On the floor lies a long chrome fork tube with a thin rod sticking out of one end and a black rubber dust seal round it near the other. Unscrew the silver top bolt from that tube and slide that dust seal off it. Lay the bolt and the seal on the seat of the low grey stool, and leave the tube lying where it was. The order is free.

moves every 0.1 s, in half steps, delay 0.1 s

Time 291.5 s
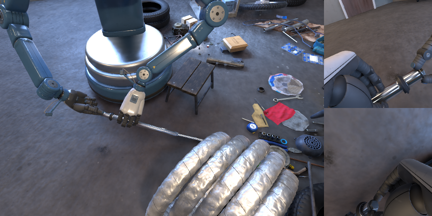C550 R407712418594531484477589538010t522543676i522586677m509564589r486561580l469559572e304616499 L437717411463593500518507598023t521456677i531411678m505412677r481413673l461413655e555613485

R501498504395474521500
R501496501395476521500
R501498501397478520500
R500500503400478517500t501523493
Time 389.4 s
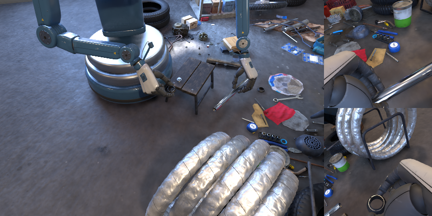C550 R505686435573566519504524403021t521538676i522596677m509564589r485561579l469560572e352635487 L614729477471595486434491575023t522457676i530412678m506413678r483414672l461416655e592579569

R576492555481480512500e563498462 L550502560497506497500e426564553
R580492557478478514500e570490440 L546504561497508497500e437556532
R583494563478478514500e576484429 L545500551496508496500e450548516
R579496558479478513500e580476421 L538502546496508496500e462540502
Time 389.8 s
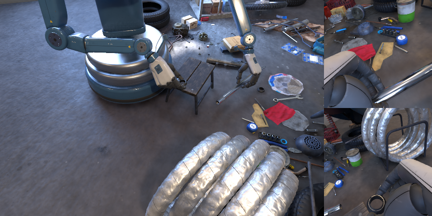C550 R521685447564575519517510402021t521538676i522596677m509564589r485561579l469560572e365634481 L624731490471595487439492579023t522457676i530412678m506413678r483414672l461416655e578591581

R565504549482480510500e574480445 L533500537496508496500e473532494
R546516534488486508500e559486466 L527500530497506494500e484524491
R527528521494492505500e541490480 L521498524499504496500e491518490
R511530509497496503500e522496491 L517496519500504497500e496512490
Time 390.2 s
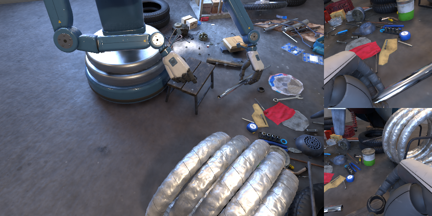C550 R535688457555582516529499404021t521538676i522596677m509564589r485561579l469560572e380631470 L632733499473595486444496582023t522457676i530412678m506413678r483414672l461416655e571598581

R503528503 L511492512499502499500e500510492
R497524500 L504492504e502504496
R497514500 L501492501e504504496
Le504502496
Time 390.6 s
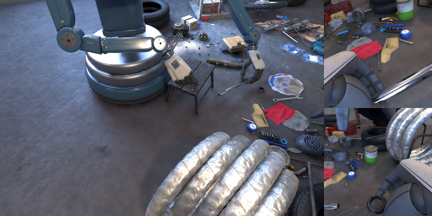C550 R537694458554583516531498405021t521538676i522596677m509564589r485561579l469560572e383630469 L634734502474596486445497584023t522457676i530412678m506413678r483414672l461416655e570600580

hold
hold
R500498500
hold
hold
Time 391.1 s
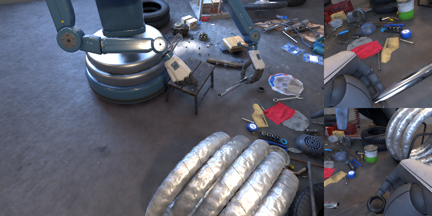C550 R536695458554583516531498405021t521538676i522596677m509564589r485561579l469560572e383630470 L634734502474596486445497583023t522457676i530412678m506413678r483414672l461416655e570600580

hold
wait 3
R499502501 L503496503500502497500
R499508501 L505500506499504496500
R500510500e506498492 L507506507499508496500
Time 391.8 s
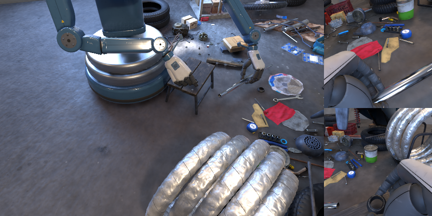C550 R536695458554583516531498405021t521538676i522596677m509564589r485561579l469560572e383630470 L634734502475596486445498584023t522457676i530412678m506413678r483414672l461416655e570600580

R500510500t503516496i502484496e508494485 L509510510499510493500
R500508500 L512516513499512490500
R499508501 L515520516499512487500
R500506500 L519518515501510486500
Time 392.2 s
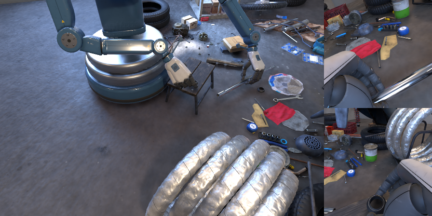C550 R536698458554583516531498405021t522538676i521596677m509564589r485561579l469560572e383630468 L636738504479597487451501587023t522457676i530412678m506413678r483414672l461416655e568604576

R500504500 L523510517504508486500
R500502500 L530500516505506485500
R499504501t500517496i503483496 L534496518507504483500
R499506501 L537494518507502481500
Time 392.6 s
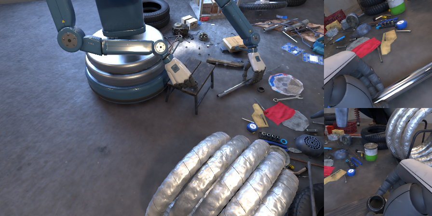C550 R536699458554583516531498405021t523538676i521596677m509564589r485561579l469560572e383630469 L642743508488599490457504590023t522457676i530412678m506413678r483414672l461416655e567608570

Rt499518496 L537492518507502481500
R499508501499500501500i502482495 L537492518507502481500
L540490518507500481500
L544492519507500481500
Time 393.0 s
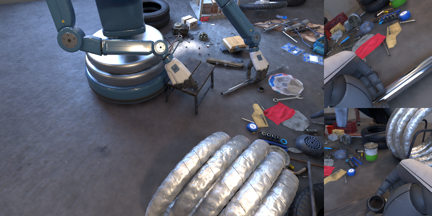C550 R536699458554583517531499405021t523538676i522597677m509564589r485561579l469560572e384630469 L650743512501600495460505591023t522457676i530412678m506413678r483414672l461416655e567608570

L547492522505500482500
L550492523505498482500
L548494521505498482500
L540498518505498485500t501476493i499515496m500506498r499500500l500502500
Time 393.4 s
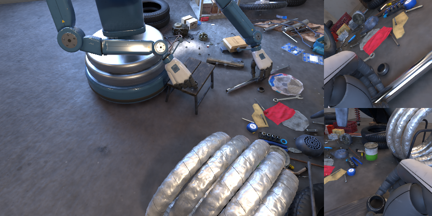C550 R536699458553583517531499405021t523538676i522597677m509564589r485561579l469560572e384630468 L661743517514599499460507591020t522455676i530413678m506414677r483417671l461416655e567609567

L525514516505500490500t500491497i499507498
Rt498517496 L512520511505500493500t499497500i499505499m500499501r499499501l500501500
L503524506t499501500i500502499m500498501l500499500
L496526504t498505502i500499501m500496502r500499501
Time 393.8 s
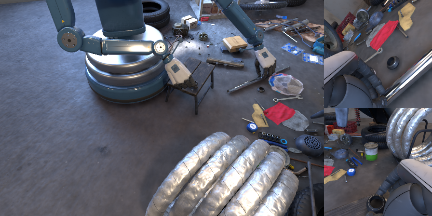C550 R536699458553583517531499405021t523538676i522597677m509564589r485561579l469560572e384630469 L668742519522598501460508591004t523444673i529419676m506419676r482416672l461418655e568610562

L496528504
Rt497516496 L493528504
hold
L491524502500500500500t501503502r500501500
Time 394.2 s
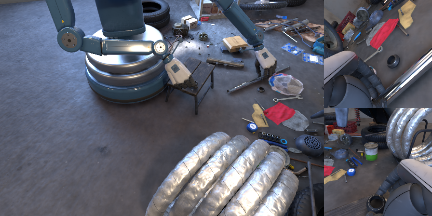C550 R536699458554583517531499405021t523538676i522597677m509564589r485561579l469560572e384630469 L669742519522598502459507591011t521448674i529415678m506416677r482415673l461417655e569610560

hold
R499506501t497513497i502486497 L493528504i500503499
R499502501t499504499i501495499 L494514508t501506502i500499499m500496500r500496500l500495500
R499498501t500499500i500501500 L494494508499498499500t501508501i500494499m500492500r500489500l500489500
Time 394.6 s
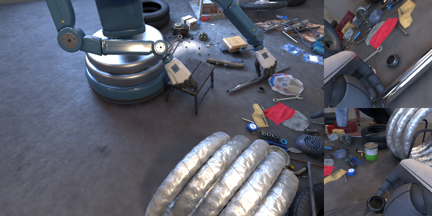C550 R536699458553583517531499405021t523538676i522597677m509564589r485561579l469560572e384630469 L669743520522597503460507591018t520453676i529412679m506415678r482416673l461417655e569610558

L494480508t501509500i500491499m500493499r500489500l500489500
R499498501t500499500 L496484504t500510500i500491500m500490500r500488500l501488500
Rt500499500i500500499 L494482500t500506500r500493500l500490500
Rt500497500i500502500 L492476500
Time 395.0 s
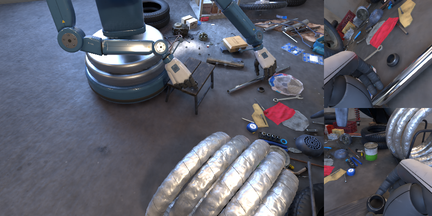C550 R536699458553583516531499405024t523536676i521599678m509564589r485561579l469560572e384630469 L669742520523597502459507591039t521464677i529403678m506405677r482404673l461404655e568610564

Rt499491500i500508500m500499505r500498503l501498503 L487464498
Rt498487501i500510501m500498510r500499505l500498505 L479460492499500501500e494478556
Rt497487501i500507501m500498512r501496506l500497508 L461468484497500503500
R499496501t497490501i500502501m500499510r501498508l500498507 L446482473496500504500
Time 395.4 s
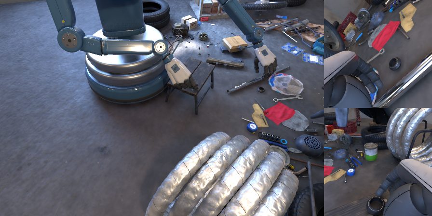C550 R536699458553583516531498405034t523529676i521606678m509562594r486559582l469558575e384630469 L666736520522597503458507591045t521467677i529401678m506401678r482400673l461397655e567605575

R499484501t497493500m500500506r500500506l501500504 L435494467495500507500
R499470501i500499500m500500504r499501505l501500502e498496486 L431498465495500507500
R500450500t500502500r499500503l501500502e497492479 L430500463495498507500
R495438497t501505500r500500503l501499503e491492478 L430500463495498507500
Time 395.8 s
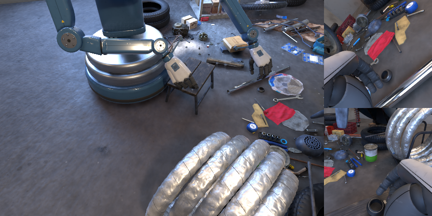C550 R536696458553583516531498405044t520519676i521608678m509561604r486558590l469557581e383630468 L653734513519598500458508590045t521466677i529401678m506401678r482400673l461397655e566600585

R478434487t501505500r500499502e476490476 L431498462495500507500
R456440475500502500500r500499502e456490472 L431500465495500507500
R433456464500504500500e435488469 L431498462495500507500
R415472453501504499500e419486473 L430500463495500507500
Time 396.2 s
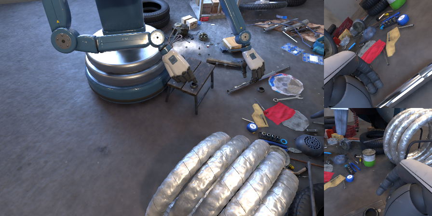C550 R532683456553583515530498405039t521524676i521608678m509561605r486557593l470555584e378628463 L639735505515599498456509589045t521466677i529401678m506401678r482400673l461397655e569595588

R408482448501504499500e411484475 L430498461495500507500
R407482447500504500500e411480475 L430500463497500508500
R405482448500504500500e411476478 L435502464495500507500
R404482446500506500500e410472481 L439504468497498505500
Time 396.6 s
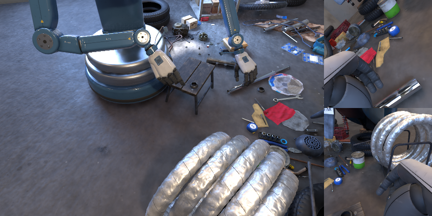C550 R513678445554583513527498404039t521524676i521608678m509561605r486557594l470555584e360625458 L624735497511599495455509589045t521466677i529401678m506401678r482400673l461397655e574591588

R404482446501506499500e412470482 L457510479498498504500
R405482448501504499500e413466484 L482514486
R405482448501504501500e413462487 L493518498
R405482445500506500500e416458490 L499512499
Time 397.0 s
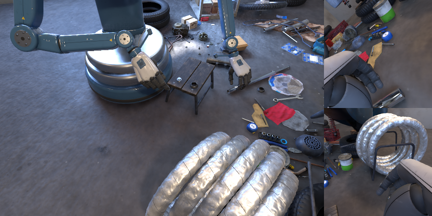C550 R494675434555583511523498403039t521524676i521608678m509561605r486557594l470555584e340619454 L614738492508599494454509588045t521466677i529401678m506401678r482400673l461397655e574592586

R407482447500506500500e417456491
R405482448500506500500e417454494 L500500500
R405480448500504500500e419450497
R407482449500504500500e424448499
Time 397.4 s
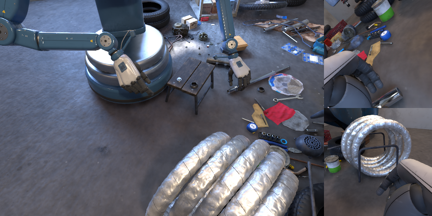C550 R474671423555583508518498402039t521524676i521608678m509561605r486557594l470555584e322610453 L614740492508599494454509588045t521466677i529401678m506401678r482400673l461397655e572595585

R419484454500504500500e433454500
R431486462500504500500e446460500
R448488472500504500500
R461492481
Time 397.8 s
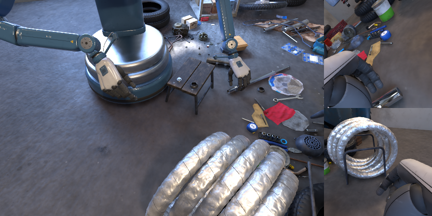C550 R457668413555583507515498401039t521524676i521608678m509561605r486557594l470555584e308600453 L614740492508599494454509588045t521466677i529401678m506401678r482400673l461397655e572595585

R481496490
hold
hold
hold
